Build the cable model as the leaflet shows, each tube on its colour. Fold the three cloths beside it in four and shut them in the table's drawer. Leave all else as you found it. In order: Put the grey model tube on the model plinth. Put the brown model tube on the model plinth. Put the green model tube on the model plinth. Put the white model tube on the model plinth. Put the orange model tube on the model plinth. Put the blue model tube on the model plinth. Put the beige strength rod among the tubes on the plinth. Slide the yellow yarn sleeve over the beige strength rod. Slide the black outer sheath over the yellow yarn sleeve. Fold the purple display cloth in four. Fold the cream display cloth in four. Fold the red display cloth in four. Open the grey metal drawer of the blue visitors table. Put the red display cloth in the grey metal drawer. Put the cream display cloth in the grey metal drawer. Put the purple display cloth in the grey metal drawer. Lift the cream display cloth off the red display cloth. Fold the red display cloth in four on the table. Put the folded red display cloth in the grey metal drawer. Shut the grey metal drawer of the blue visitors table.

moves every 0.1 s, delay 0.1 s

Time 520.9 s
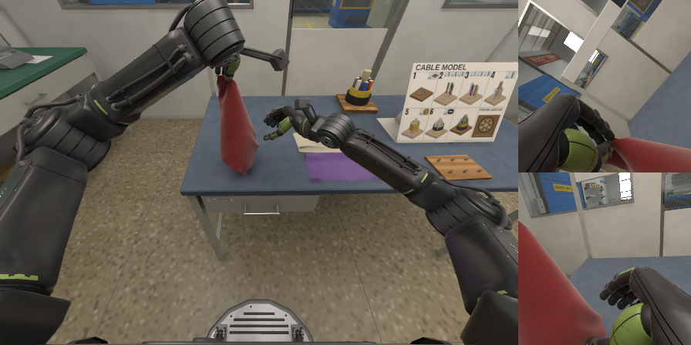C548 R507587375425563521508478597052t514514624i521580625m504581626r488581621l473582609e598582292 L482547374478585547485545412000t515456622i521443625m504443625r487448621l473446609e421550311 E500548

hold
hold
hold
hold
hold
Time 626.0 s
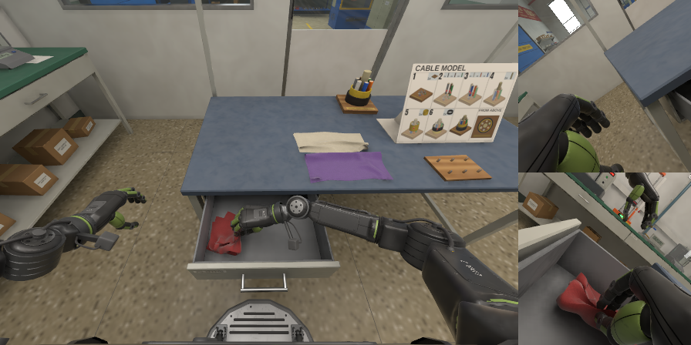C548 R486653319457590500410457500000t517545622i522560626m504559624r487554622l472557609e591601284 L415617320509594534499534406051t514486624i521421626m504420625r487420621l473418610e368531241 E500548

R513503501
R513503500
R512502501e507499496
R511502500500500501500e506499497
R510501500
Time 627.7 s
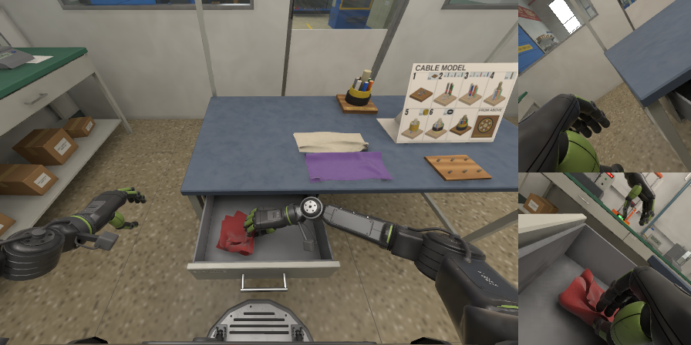C548 R495656320456590500410456500014t515533624i521562625m504562625r487562622l472564609e596602280 L415617320509594534499534406051t514486624i521421626m504420625r487420621l473418610e368531241 E500548

Rt500498500i500501500
hold
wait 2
R502499500500500498500
R504498500500500496500t500498500i500503500m500502500r500503500l501503500
R505494500500500493500
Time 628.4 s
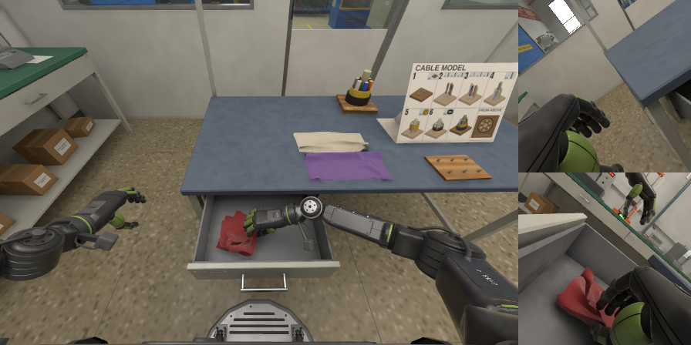C548 R495655320458591500409458500017t515531624i521563625m504563625r487563622l472565609e596601281 L415617320509594534499534406051t514486624i521421626m504420625r487420621l473418610e368531241 E500548

R504491499500500491500t500494500i500506500m500506500r500506500l500506500
R501487499500500491500t500494500i500505500m500506500r500505500l500505500
R499484499500502491500t500494500i500505500m500505500r500505500l500505500
R497484499499506492500t500497500
R496484498499511494500t500498500i500502500m500502500r500502500l500502500
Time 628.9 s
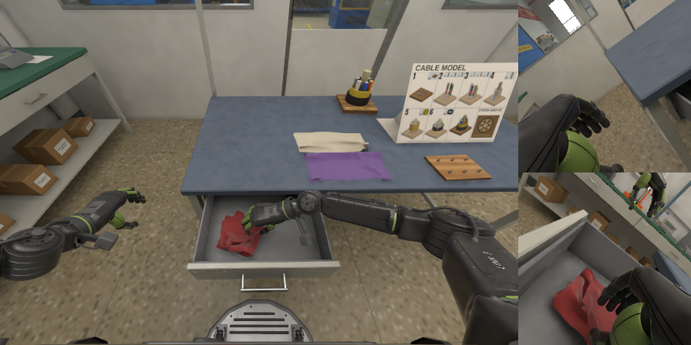C548 R496649320474597501403474504032t515523624i521570625m504570625r487571622l473573609e597589289 L415617320509594534499534406051t514486624i521421626m504420625r487420621l473418610e368531240 E500548

R495484497499513495500
R494483497499514495500t500498500i500501500m500502500r500501500l500502500
R493484497499514495500i500501500l500501500e496498504
R493484498499515495500r500501500l500501500
R494486498499515496500
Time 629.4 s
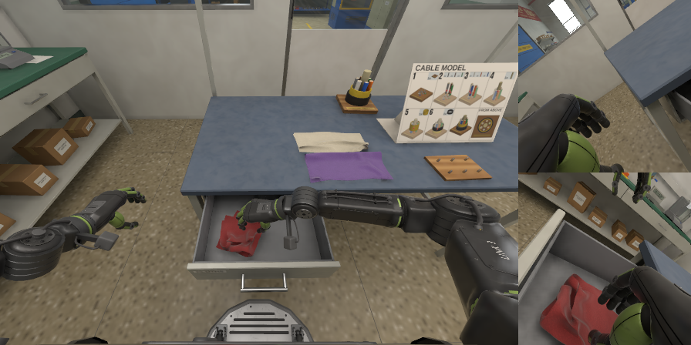C548 R493641319484599504406484529036t515522624i521572625m504572625r487572622l473575609e596586292 L415617320509594534499534406051t514486624i521421626m504420625r487420621l473418610e368531241 E500548

R495489498499515497500
R495492498499515498500
R495493498499515498500
R495493498499515498500
R495493498499515498500
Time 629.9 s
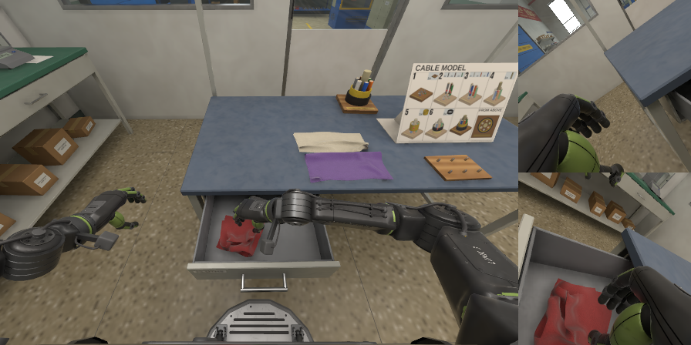C548 R490637318490599506417489554036t515521624i521572625m504572625r487573622l472575609e591593291 L415617320509594534499534406051t514486624i521421626m504420625r487420621l473418610e368531241 E500548

R495493498499515499500
R495494497499515499500
R495494498499515499500
R495494498499514498500e481506505
R494494498499515498500e479505506
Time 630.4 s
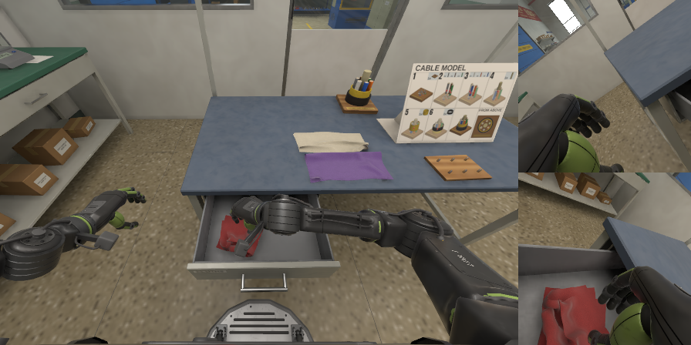C548 R488634318494600506435492575036t515521624i521572625m504572625r487573622l472575609e583598292 L415617320509594534499534406051t514486624i521421626m504420625r487420621l473418610e368531241 E500548

R494495497499515498500
R495496497499515499500
R495496498499514499500
R495497498499514499500
R495497498500515499500
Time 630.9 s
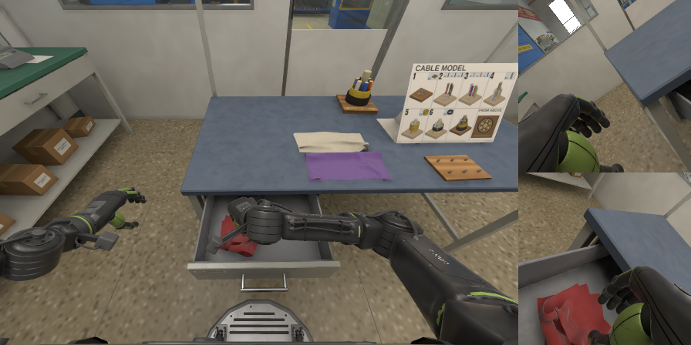C548 R485632317497600504458495591036t515521624i521572625m504572625r487573622l472575609e572602293 L415617320509594534499534406051t514486625i521421626m504420625r487420621l473418610e368531241 E500548

R494498497500515499500
R494499497499515500500
R495499497499513500500
R496499498500511500500
R497499498500510499500e485501501
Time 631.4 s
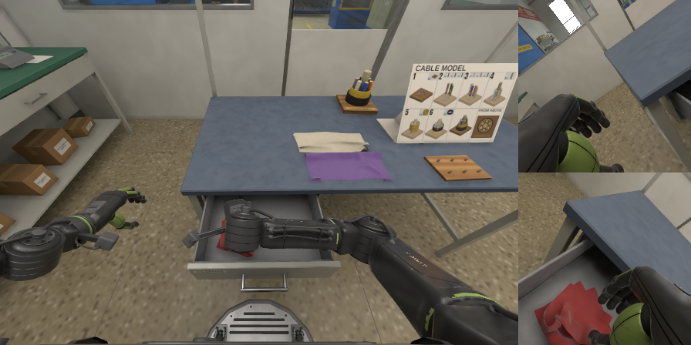C548 R482632315499600504482496598036t515521624i521572625m504572625r487573622l472575609e561606292 L415617320509594534499534406051t514486624i521421626m504420625r487420621l473418610e368531241 E500548

R498500499500508499500
R498499499500506500500
R500499499500504500500
R500499499500502500500
hold
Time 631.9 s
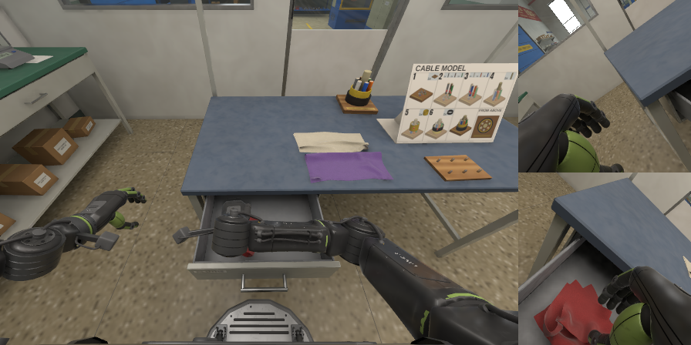C548 R481632315500600504492496600036t515521624i521572625m504572625r487573622l472575609e557607292 L415617320509594534499534406051t514486624i521421626m504420625r487420621l473418610e368531241 E500548

hold
R501499500
hold
Re502489510
Re503476520
Re503470523
Re501469522
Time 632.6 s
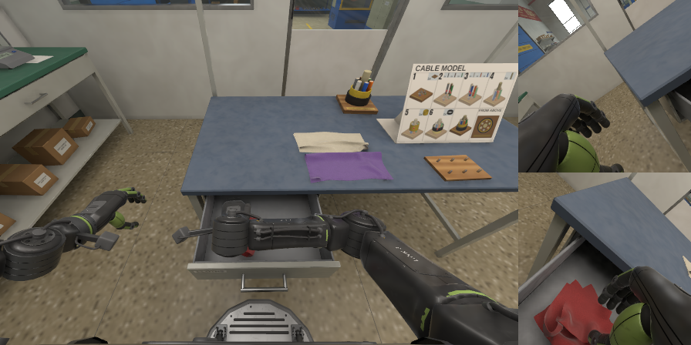C548 R480632315500600504492496600036t515521624i521572625m504572625r487573622l472575609e558599299 L415617320509594534499534406051t514486624i521421626m504420625r487420621l473418610e368531241 E500548

Re500468520
Re498467519
Re497468516
hold
R501499500e499491504
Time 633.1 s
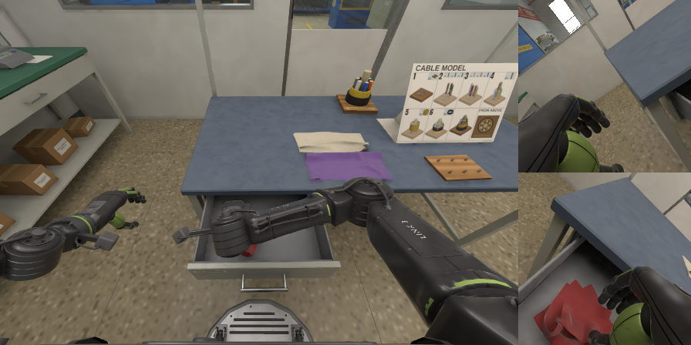C548 R480632315500600504492496600036t515521624i521572625m504572625r487573622l472575609e557584307 L415617320509594534499534406051t514486624i521421626m504420625r487420621l473418610e368531241 E500548

Re498498501
hold
hold
R499502499500501500500
R497507499499502500500
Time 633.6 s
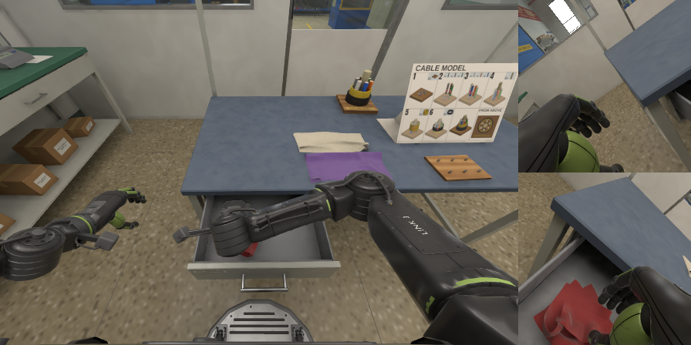C548 R480632315500600504493496600036t515521624i521572625m504572625r487573622l472575609e557583307 L415617320509594534499534406051t514486625i521421626m504420625r487420621l473418610e368531241 E500548

R495513499498504500500
R493516499498505500500
R492517499498505500500
R492517499499505500500
R493515499499505501500
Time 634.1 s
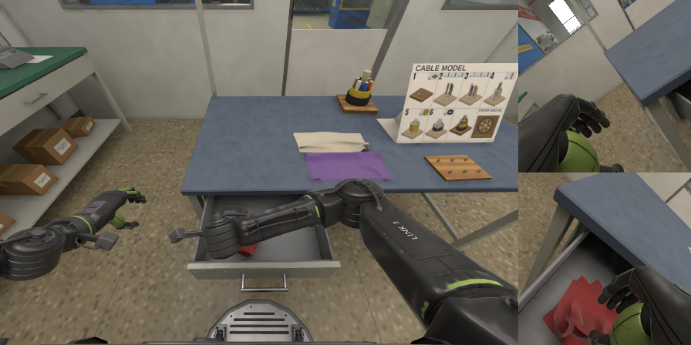C548 R477640315500600500501500600036t515521624i521572625m504572625r487573622l472575609e551589305 L415617320509594534499534406051t514486624i521421626m504420625r487420621l473418610e368531241 E500548

R495512499499504501500e490505497
R496508499499503500500
R497505500499502500500
R499503500
hold
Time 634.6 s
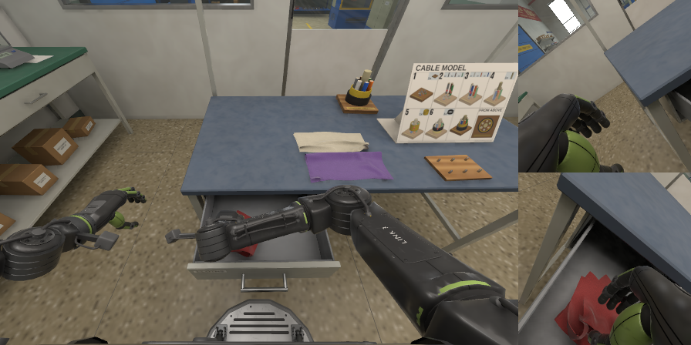C548 R474645315500600498507502600036t515521624i521572625m504572625r487573622l472575609e548591303 L415617320509594534499534406051t514486624i521421626m504420625r487420621l473418610e368531241 E500548

hold
hold
R502503500
R503507501
R503509502
R503510502
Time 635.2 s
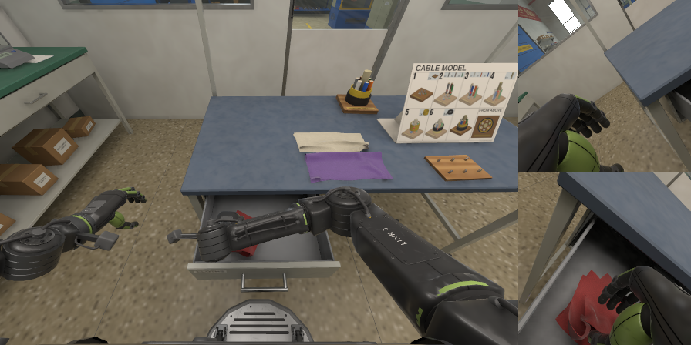C548 R474647315500600498506502600036t515521624i521572625m504572625r487573622l472575609e549592303 L415617320509594534499534406051t514486624i521421626m504420625r487420621l473418610e368531241 E500548

R503510501
R502509500
R500508500
R500507500
hold
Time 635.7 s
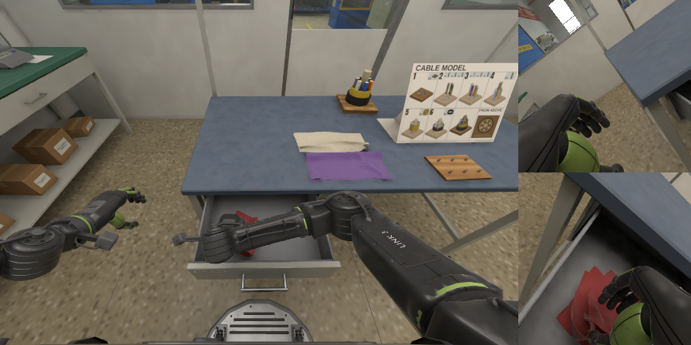C548 R475653316500600498507502600036t515521624i521572625m504572625r487573622l472575609e549594301 L415617320509594534499534406051t514486624i521421626m504420625r487420621l473418610e368531241 E500548

R501500499
hold
hold
hold
R501501500
R501502500
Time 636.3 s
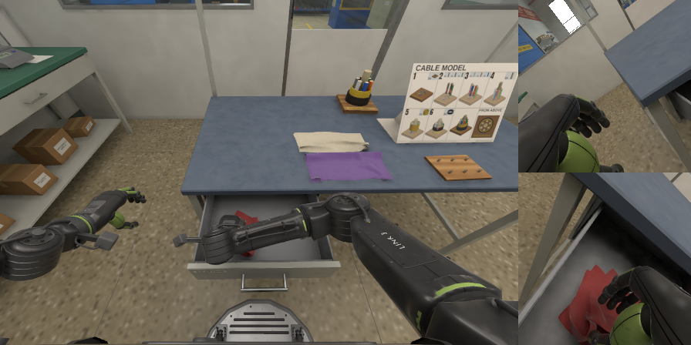C548 R475654316500600498506502600036t515521624i521572625m504572625r487573622l472575609e549595301 L415617320509594534499534406051t514486624i521421626m504420625r487420621l473418610e368531241 E500548

R501502499
R500502499
R500502500
R501502500
R501502499
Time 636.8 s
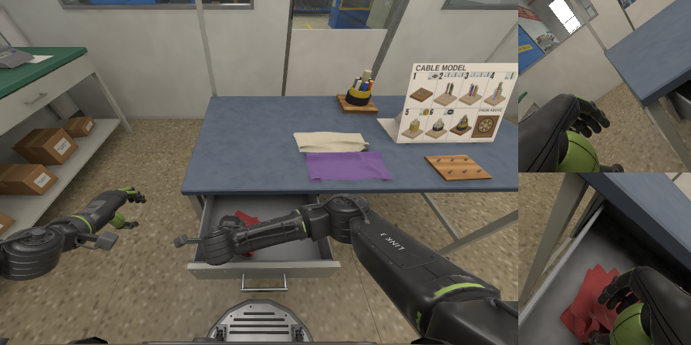C548 R475656316500600498506502600036t515521624i521572625m504572625r487573622l472575609e549595301 L415617320509594534499534406051t514486624i521421626m504420625r487420621l473418610e368531241 E500548

R501502499
R501502499
R501502500
R501502500
R501502499
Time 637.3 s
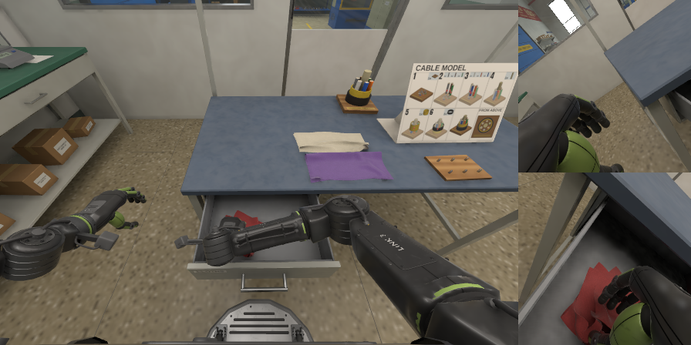C548 R475657316500600498507502600036t515521624i521572625m504572625r487573622l472575609e549596300 L415617320509594534499534406051t514486624i521421626m504420625r487420621l473418610e368531241 E500548

R501502499
R501502499
R501502500
R500502500e497498501
hold
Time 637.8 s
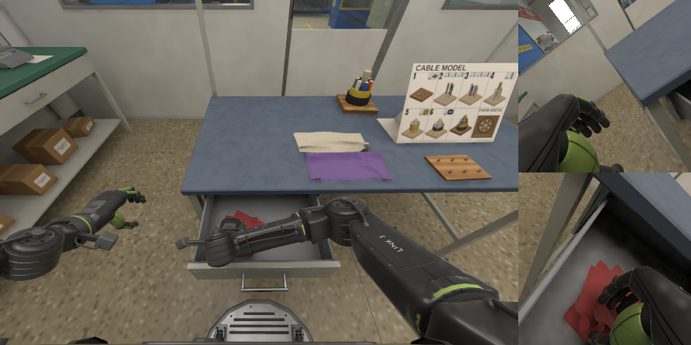C548 R475659316500600498506502600036t515521624i521572625m504572625r487573622l472575609e549596300 L415617320509594534499534406051t514486624i521421626m504420625r487420621l473418610e368531241 E500548

hold
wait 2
R501500499
R501501499
R501502500
R501502500
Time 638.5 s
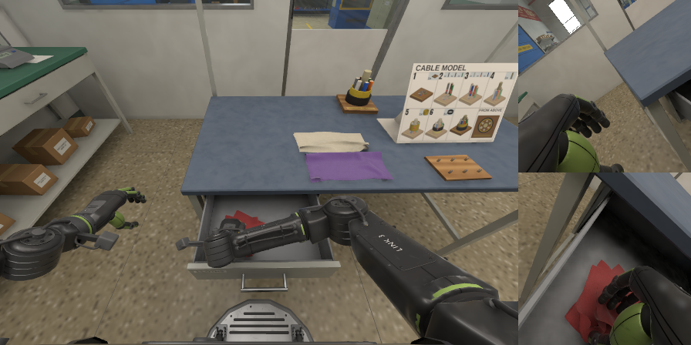C548 R475660316500600498507502600036t515521624i521572625m504572625r487573622l472575609e549596300 L415617320509594534499534406051t514486624i521421626m504420625r487420621l473418610e368531241 E500548

hold
R501501499
R501502500
R501502500
R501502499
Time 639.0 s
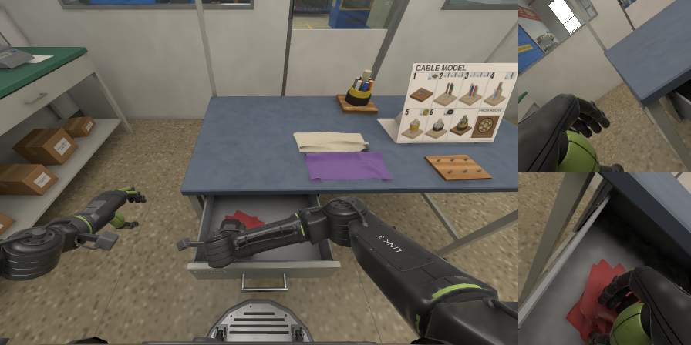C548 R475661316500600498507502600036t515521624i521572625m504572625r487573622l472575609e549597300 L415617320509594534499534406051t514486624i521421626m504420625r487420621l473418610e368531241 E500548

R501499499
hold
hold
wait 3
R501500500501500500500
R501500499502500500500
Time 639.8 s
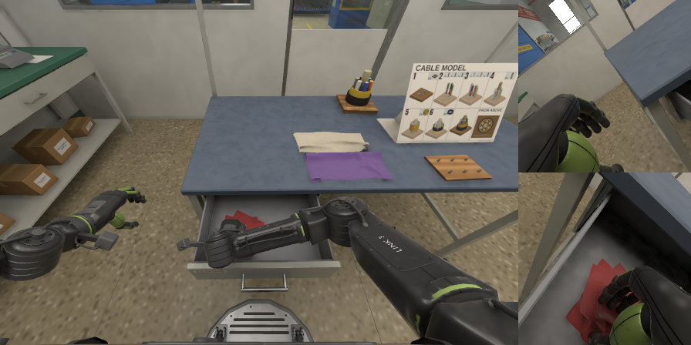C548 R475661316500600498506502600036t515521624i521572625m504572625r487573622l472575609e549597300 L415617320509594534499534406051t514486624i521421626m504420625r487420621l473418610e368531241 E500548

R500500499503500500500
R500501499503500500500
Rt501498500i500503500m500502500r500502500l500502500
R501500501t501497500i500504500
R501500502t501494501i499507500m500504501r500504500l500504500
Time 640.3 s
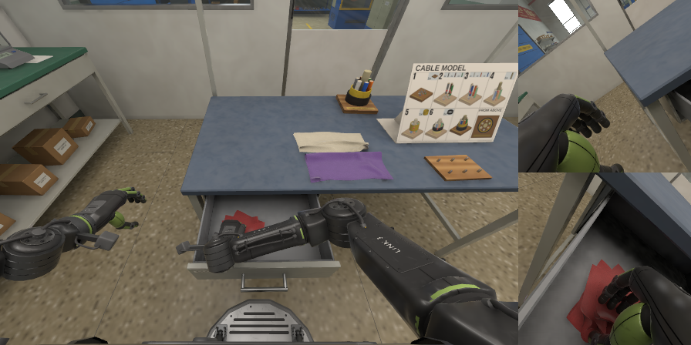C548 R475661316500600502507498600039t515520624i521574625m504574625r487574622l472576609e548597300 L415617320509594534499534406051t514486624i521421626m504420625r487420621l473418610e368531241 E500548

R501500503t501494501
R501501503t501492500i500507499m500505500r500505500l500505500
R501501503t501493500i500503500
R501501503t501491500i501503500m500506500r500505500l500504500
R501500503t501492500m500504500l500503500
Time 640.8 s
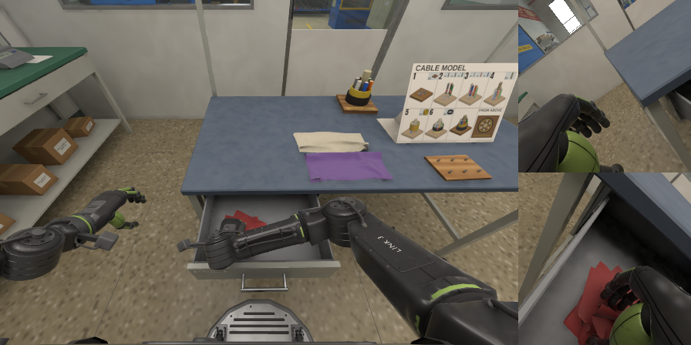C548 R475661318500600502506498600053t515512624i521581625m504580625r487580622l472582609e548597300 L415617320509594534499534406051t514486624i521421626m504420625r487420621l473418610e368531241 E500548

R501500502t501491500i500503500m500505500r500505500l500505500
R501501502
R501500502t500492499i500504500m500505500r500505500l501503500
R501500503500500500500m500504500
R501501503t500493499i500505500m500506500r500504499l500504499
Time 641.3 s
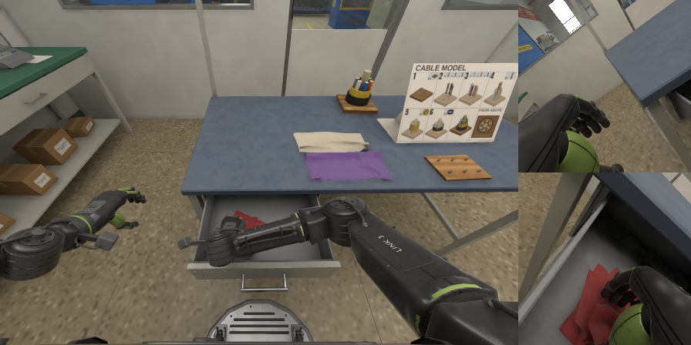C548 R475661319500600502506498600067t516503624i521585625m504585625r487586622l473587609e549597300 L415617320509594534499534406051t514486624i521421626m504420625r487420621l473418610e368531241 E500548

R501500503
R501500502t500495500i500505500m500508500r500505500l499505499
R501500503i500504500m500507500
R501500503t500495500i500505500m500509500r500505500l500504499
R501501503t500497500i500503500m500507500
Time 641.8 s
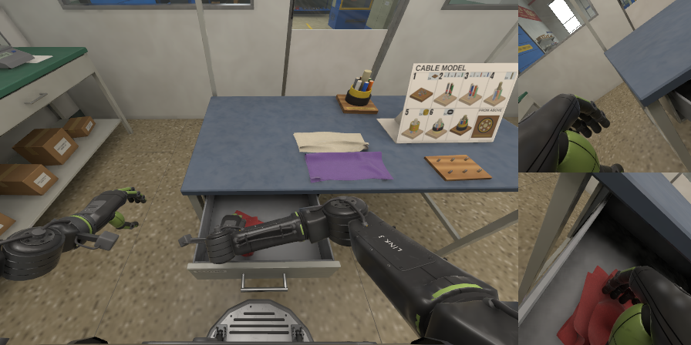C548 R475661321500600502507498600082t515496624i521592625m504594625r487593622l472594608e549596300 L415617320509594534499534406051t514486625i521421626m504420625r487420621l473418610e368531241 E500548

R501501502t500496500i500504500m500508500r500504500l500504498
R501500502499500500500i500503500
R501501502t499496500i500506500m500508500r500505500l500504498
R501501503i500505500
Ri500504500
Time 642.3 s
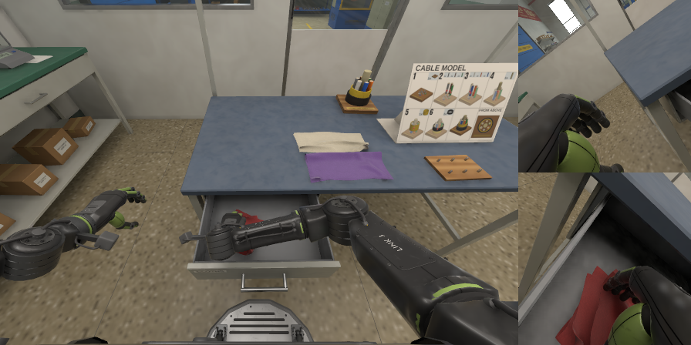C548 R475661322500600501507499600096t515491624i521600625m504603625r487599622l473596607e549596300 L415617320509594534499534406051t514486625i521421626m504420625r487420621l473418610e368531241 E500548

R501500501t500502501i500500501r500497500l500501500
Rt501510502i500495501m500497501r500496500
Rt501517503i500491501m500493501
Rt501524502i500487501m500491500l500499500
Rt500521501i500488501m500492500
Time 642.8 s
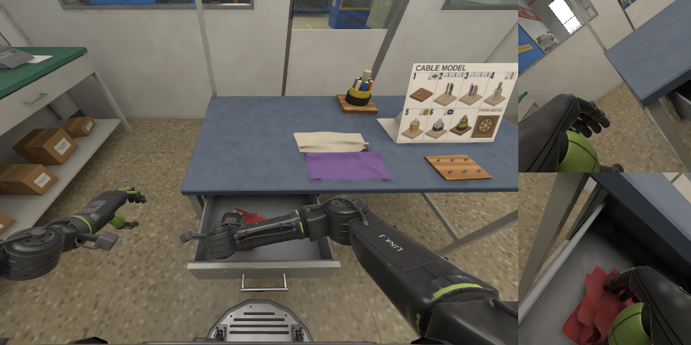C548 R475661323500600502507498600076t515505626i521594626m504599625r487596622l473596606e549596301 L415617320509594534499534406051t514486624i521421626m504420625r487420621l473418610e368531241 E500548

Rt500511500i500493501r500498500l500499501
Rt500502499i500498500r500496500l500498501
Rt500495499i500501499l500497502
Rt500492499r500496500
Ri500500499m500498500r500496500l500496502
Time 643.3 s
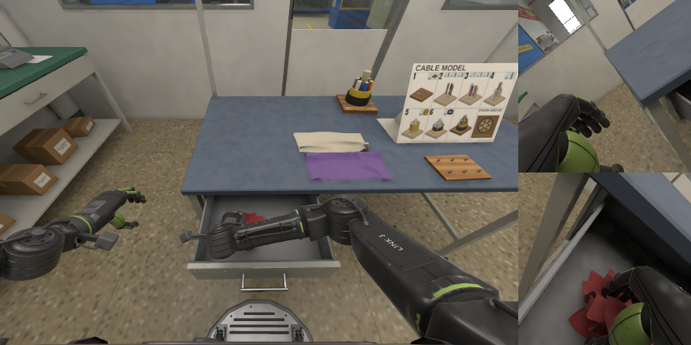C548 R475661323500600501506499600066t515511626i521589626m504595625r487592622l473593608e549596301 L415617320509594534499534406051t514486624i521421626m504420625r487420621l473418610e368531241 E500548

Rt500495499r500496500
Rt500497499i500501500l500498501
Rr500498500
Ri501500500m500498500r500498500l500498500
R501499500500500500500t500499500
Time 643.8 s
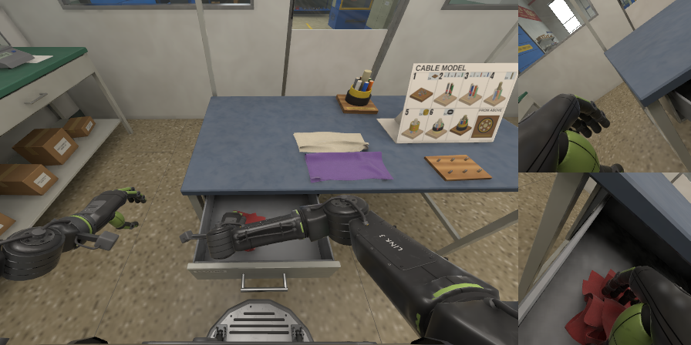C548 R475661323500600502506498600071t515506625i521589626m504594625r487588622l473589609e549596301 L415617320509594534499534406051t514486624i521421626m504420625r487420621l473418610e368531241 E500548

R501498499
R501497499499500500500r500499500l499501499
R500495499
R500491499499500501500i499500500
R501488498499500501500
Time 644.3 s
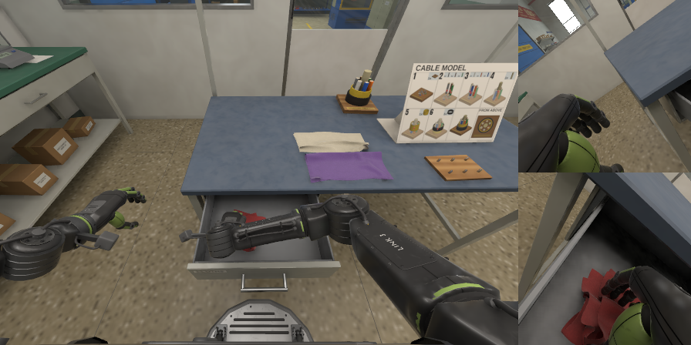C548 R475659322500600501506499600071t515505625i521589626m504592625r487586622l473584611e549595301 L415617320509594534499534406051t514486624i521421626m504420625r487420621l473418610e368531241 E500548

R503486499t500496500i500504500m500501500r500508500l499510497
R504485498499500500500t500493500i500507500m500504500r500511500l500509497
R506486497498499500500t500496500i500504500m500501500r500507500l499509497
R507487496497499500500l500505498
R509488495497499500500m500498500r500498500l500501500
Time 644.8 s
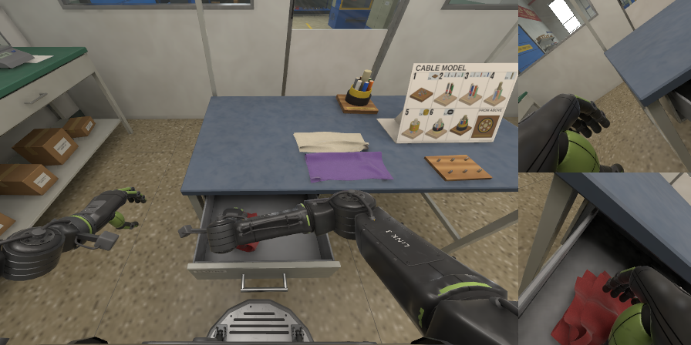C548 R477652321500600498506502600080t515500625i521594626m504594625r487595622l472594607e553593303 L415617320509594534499534406051t514486625i521421626m504420625r487420621l473418610e368531241 E500548

R509488495498498500500t500502500m500499500r500497500
R510489495498498500500t500500499m500499500r500499500l500499500e509492504
R510490494497499500500t500504500i500496500m500495500r500495500l500496501
R511492494497499500500t500504500r500495500l500495501
R511493494497499500500t500506500m500495500r500495500
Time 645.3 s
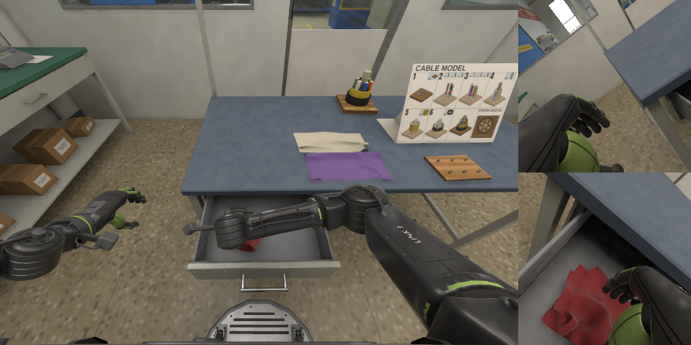C548 R482647318500600493503507600072t515503624i521591626m504590625r487589622l473587610e558590304 L415617320509594534499534406051t514486624i521421626m504420625r487420621l473418610e368531241 E500548

R510494495i500496500m500495500r500495500l499499499
R508495495498499500500t500504500m500495500l499501499
R507496496t500504500i500496500m500496500r500497500
R506497497499500500500i500496500r500498500
R505498498499500500500t500501500i500501500l499503498
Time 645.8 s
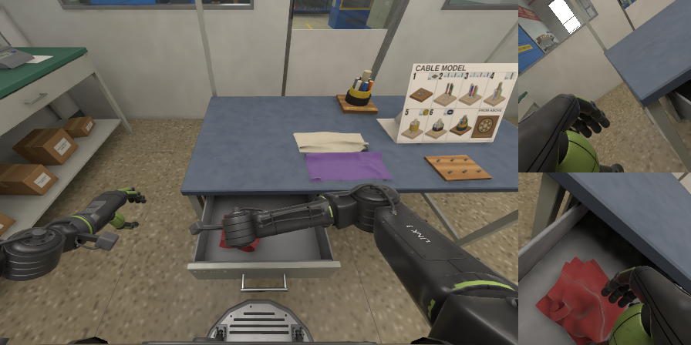C548 R486645316500599490502510599060t515509624i521586626m504584625r487584622l473583611e563589304 L415617320509594534499534406051t514486624i521421626m504420625r487420621l473418610e368531241 E500548

R503498498t500507500i500497500m500497500l499503498
Rt500501500i500500499m500499500l499503498
Rt500507500i500496500m500498500l499503498
Rt500498500i500499500m500501500
Ri500499500 Li500499500r500499500
R501496500 L501498500
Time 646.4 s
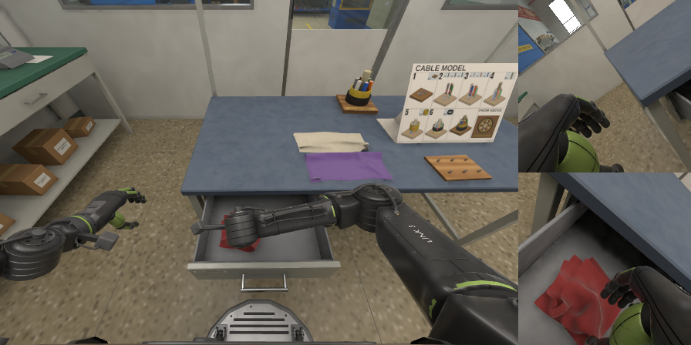C548 R487645316500599489502511599055t515513624i521583625m504582625r487583622l473582611e563589304 L415617320509594534499534406051t514486624i521420626m504420625r487420621l473418610e368531241 E500548

R502490499501499500500t500499500i500499500m500499500r500499500l500499499 L502497501500501500500
R503482499502498500500m500499500l499503498 L502496503500502500500
R504476499503498500500t500501500i500498500r500498500l499506498 L502495504499503500500t501501500m500499500l500499500
R506470500504497501500r500499500l499504498e505483507 L503494505499503501500
R507464500504496501500t500502500m500498500r500498500l499505498 L504493505499504501500
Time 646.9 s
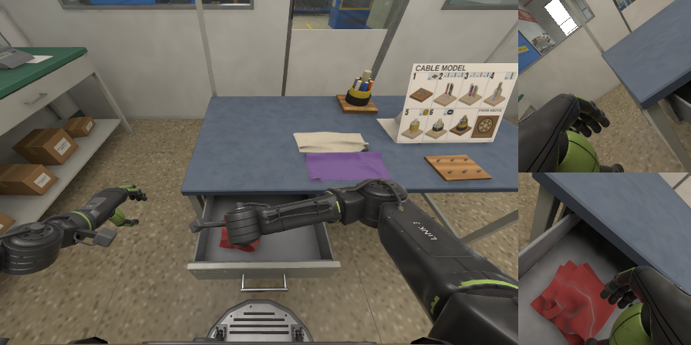C548 R488635316500600494498506600055t515512624i521581625m504582625r487582622l474582611e565585306 L415615322510594533495533406052t515487625i521420626m504420625r487419621l473417610e369530241 E500548

R511461501505496500500t500504500i500498500m500499500l499501498 L504492506499504500500
R515462501506496500500t500501500i500499500m500499500l499502498 L503491507499504500500i500499500
R521466502506495500500t500503500i500498500m500499500r500499500l499499498 L503492507499505501500
R526470503506494501500t500501500m500498500r500498500l499502499e529480499 L504492506499505501500
R531473504507494501500t500504500i500498500m500499500l500499500e536479496 L504492507499504500500
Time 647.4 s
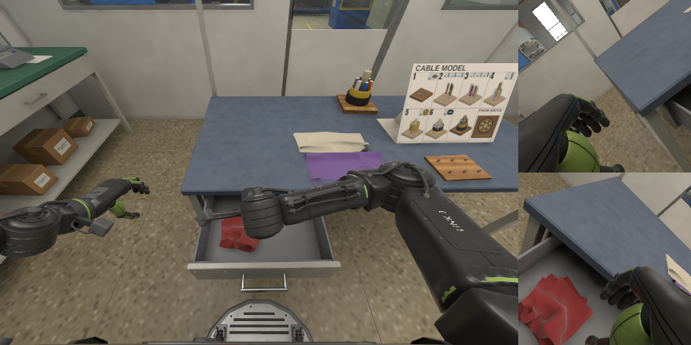C548 R497616317499600504489496599049t515515624i521579625m504580625r487580622l472582609e576574307 L417612325511595530487531406053t515487624i521419626m504419625r487419621l473417610e370526243 E500548

R534477504507494501500t500501500m500498500r500498500l500498500e541480491 L504492507499504500500t500501500m500499500r500499500l500499500
R535480505506495501500 L504492506499504500500
R536483506506495501500i500499500m500498500r500499500l500498500 L503491506500504500500
R538486507507495501500 L503492507500505500500
R539489507506496501500i500499500m500499500r500499500l500499500 L503492507499505501500i500499500
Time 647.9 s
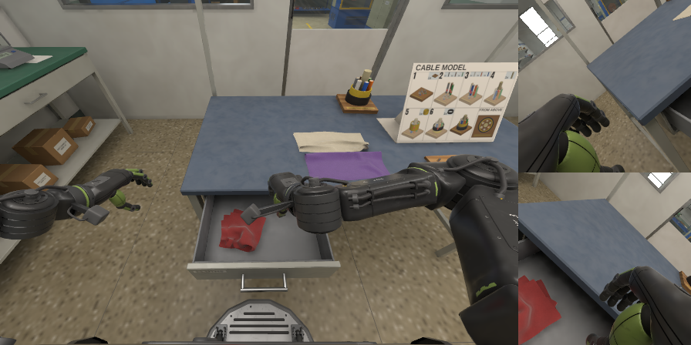C548 R516606321496599517480483596046t515516624i521578625m504577625r487578622l472580609e599566298 L418608329514595527479530407054t515488624i521419626m504418625r487418621l473416610e371522245 E500548

R539493508505497502500t500504500i500498500 L504492506499504501500
R540497510505498502500t500501500m500499500r500498500l500499500e544492457 L504492506499504500500
R540500511505498501500t500504500m500499500r500499500l500499500e540490455 L503492507499504500500
R540500510505498501500t500499500m500499500r500499500l500499500 L503492507499504501500t500501500m500499500r500499500
R537499508505498502500m500499500l500499500 L504493506499504500500
